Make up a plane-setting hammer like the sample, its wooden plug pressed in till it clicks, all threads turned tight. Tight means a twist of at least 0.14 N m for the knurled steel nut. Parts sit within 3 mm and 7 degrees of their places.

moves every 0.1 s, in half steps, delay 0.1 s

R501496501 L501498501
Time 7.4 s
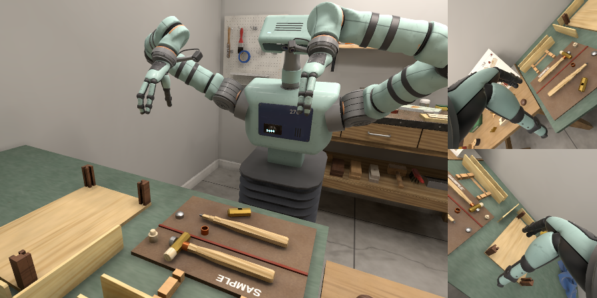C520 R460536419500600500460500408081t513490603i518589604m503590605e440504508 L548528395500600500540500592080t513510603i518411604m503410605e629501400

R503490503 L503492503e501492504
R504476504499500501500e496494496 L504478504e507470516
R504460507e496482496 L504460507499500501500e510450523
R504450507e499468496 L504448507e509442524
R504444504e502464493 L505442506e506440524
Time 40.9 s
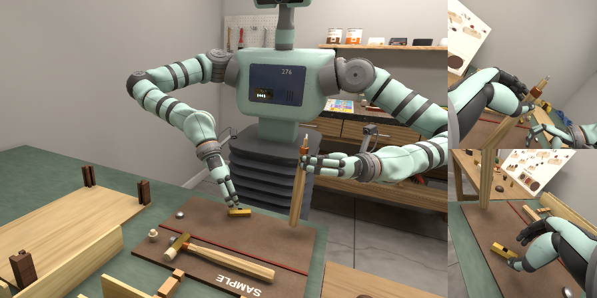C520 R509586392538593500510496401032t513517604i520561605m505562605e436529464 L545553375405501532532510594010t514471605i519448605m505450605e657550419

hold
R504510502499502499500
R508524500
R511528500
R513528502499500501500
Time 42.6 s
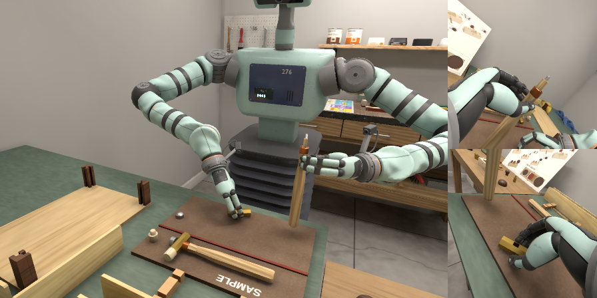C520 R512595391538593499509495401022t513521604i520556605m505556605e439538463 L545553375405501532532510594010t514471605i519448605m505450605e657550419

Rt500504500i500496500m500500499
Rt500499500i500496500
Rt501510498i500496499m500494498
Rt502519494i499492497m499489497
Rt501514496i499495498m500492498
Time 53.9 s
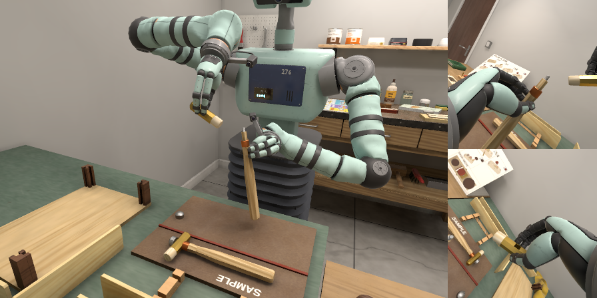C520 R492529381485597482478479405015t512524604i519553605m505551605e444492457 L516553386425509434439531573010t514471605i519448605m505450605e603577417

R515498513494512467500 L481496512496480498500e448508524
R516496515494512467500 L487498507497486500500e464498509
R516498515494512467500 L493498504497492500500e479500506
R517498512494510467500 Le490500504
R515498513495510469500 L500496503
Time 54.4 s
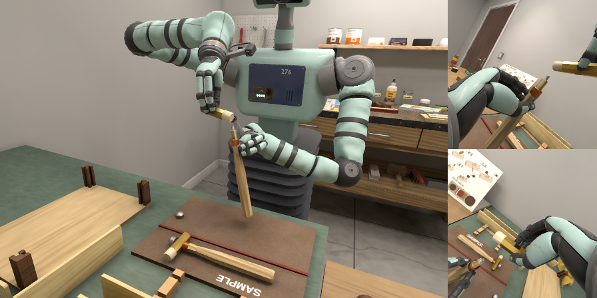C520 R497529385514596477461484410015t512524604i519553605m505551605e439495461 L511553387437507422429535561010t514471605i519448605m505450605e590580424

R516496515495512469500 L500496503500500500500
R516498515496512466500
R517500512495510469500
R517506512494510473500
R515516508497508479500
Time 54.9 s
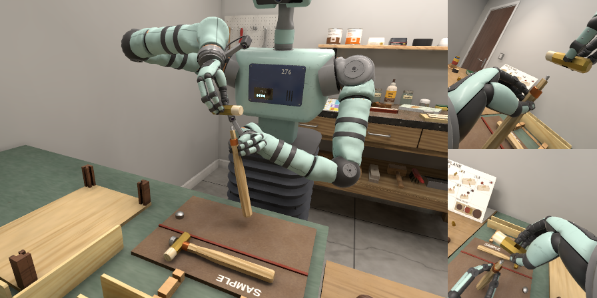C520 R502529388540587470448495415015t512524604i519553605m505551605e436500464 L511553387438507422428535561010t514471605i519448605m505450605e590581424

R514522503499504487500
R511522500
R508516500499500499500
R504506502
hold
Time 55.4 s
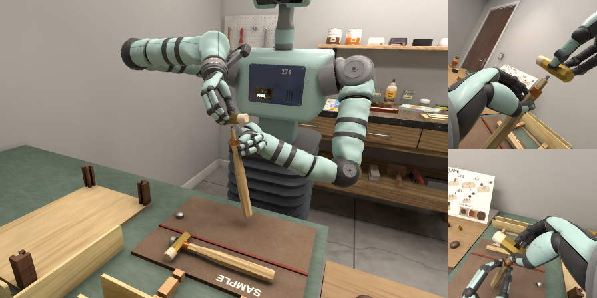C520 R505535388548581467444499417015t512524604i519553605m505551605e435505464 L511553387438507422428535561010t514471605i519448605m505450605e590581424

hold
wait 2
L504498502
R506498500 L506498500
hold
hold
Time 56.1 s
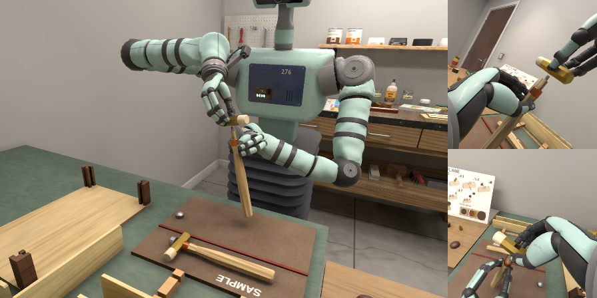C520 R505535388548581467444499417015t512524604i519553605m505551605e435506463 L511553387438507422428535561010t514471605i519448605m505450605e590581424

hold
R501498501500498503500
R503502500
R506506500500498503500
R507508502
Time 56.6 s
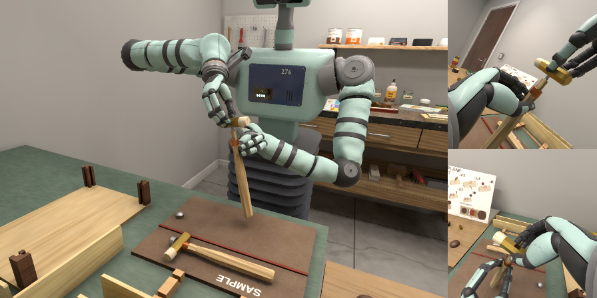C520 R505536388548582467445498416015t512524604i519553605m505551605e435506463 L511553387438507422428535561010t514471605i519448605m505450605e590581424

R504508502
R504506502
hold
R501498501
hold
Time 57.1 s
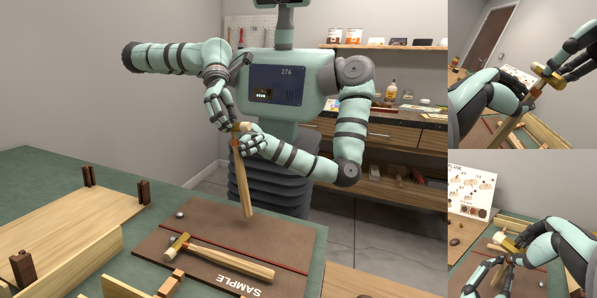C520 R506539388547582467445498416015t512524604i519553605m505551605e436507462 L511553387438507422428535561010t514471605i519448605m505450605e590581424

hold
R503502503
R504510502
R506514500
R506514500
R506510500
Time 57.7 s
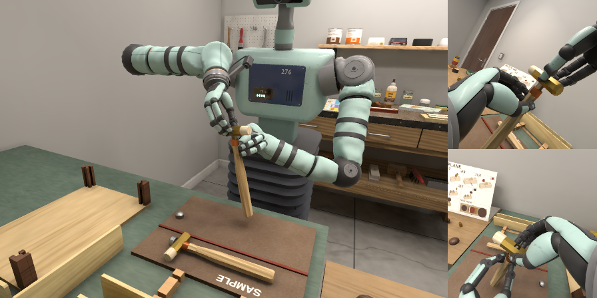C520 R506541387547582467445498416015t512524604i519553605m505551605e436509462 L511553387438507422428535561010t514471605i519448605m505450605e590581424

R504506502
hold
hold
hold
Rt502510497i499495498m500495498
Rt500499500i500499500m500499500
